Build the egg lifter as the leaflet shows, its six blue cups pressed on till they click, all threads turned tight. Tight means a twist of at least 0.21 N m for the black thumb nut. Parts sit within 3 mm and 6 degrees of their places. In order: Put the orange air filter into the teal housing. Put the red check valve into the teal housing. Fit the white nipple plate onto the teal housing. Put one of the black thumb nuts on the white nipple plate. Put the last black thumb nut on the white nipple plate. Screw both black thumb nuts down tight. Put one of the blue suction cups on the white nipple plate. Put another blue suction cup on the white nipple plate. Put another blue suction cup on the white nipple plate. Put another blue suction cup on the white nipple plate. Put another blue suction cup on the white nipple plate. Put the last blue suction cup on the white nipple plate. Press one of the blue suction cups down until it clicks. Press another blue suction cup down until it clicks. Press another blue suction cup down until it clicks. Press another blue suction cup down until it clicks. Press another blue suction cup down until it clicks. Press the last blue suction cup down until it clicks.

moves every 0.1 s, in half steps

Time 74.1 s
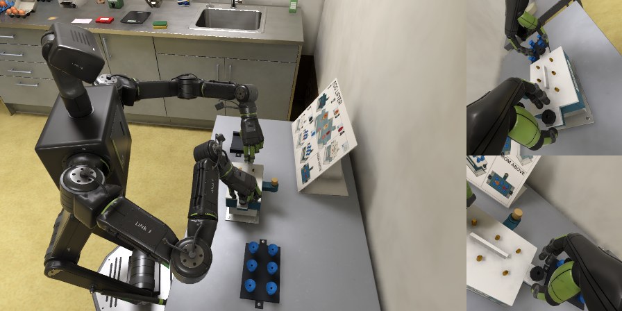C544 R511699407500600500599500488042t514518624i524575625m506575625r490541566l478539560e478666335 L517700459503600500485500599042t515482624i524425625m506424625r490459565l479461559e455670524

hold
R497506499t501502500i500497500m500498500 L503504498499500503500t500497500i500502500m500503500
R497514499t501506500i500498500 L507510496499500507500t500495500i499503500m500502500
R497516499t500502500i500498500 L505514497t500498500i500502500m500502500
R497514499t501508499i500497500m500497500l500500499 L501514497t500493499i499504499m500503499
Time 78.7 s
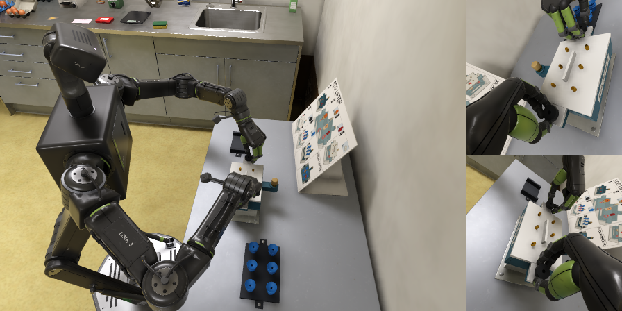C544 R511704407500600500537500593018t515529624i524562625m506564625r490542556l478541551e467661317 L520704460502600500436501577011t512464623i522431627m506445622r490457556l478458551e450672529

R499498498498546501500 L483498486500552504500
R498498497500554500500 L481498486502560503500
R496496497500534500500 L478498485500542504500
R495496498500490500500 L493496499500492500500t504491496
L491496500t504490496i502519495m500502500
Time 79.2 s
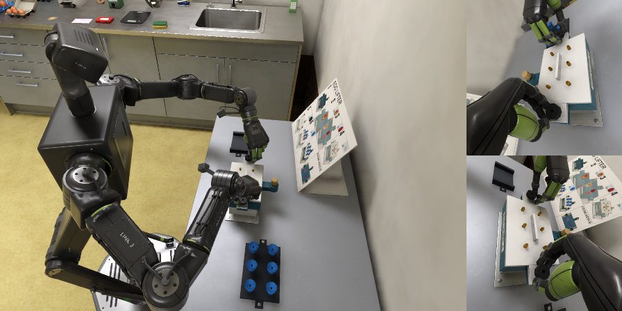C544 R511704407500600501559500581018t516529624i523562625m506563625r490543556l478542551e466661317 L522704460503600500457501590003t513457620i522433626m506445622r490457556l478458551e453672526

Lt504491497
Lt503493498
Lm500502499
Li499516495
L496496500500500500500
